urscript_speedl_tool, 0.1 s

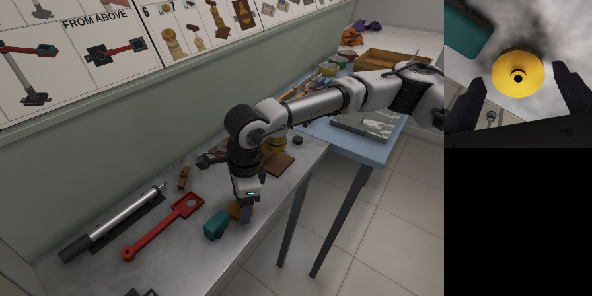R 38 470 361, 0 100 1, -16 -1 99, 74. Camera 501, -1 63 77, 100 2 0

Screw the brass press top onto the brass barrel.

speedl(in_tool([0.000, 0.001, 0.042, 0.00, 0.00, 0.00]), a=5)
rq_move(83)
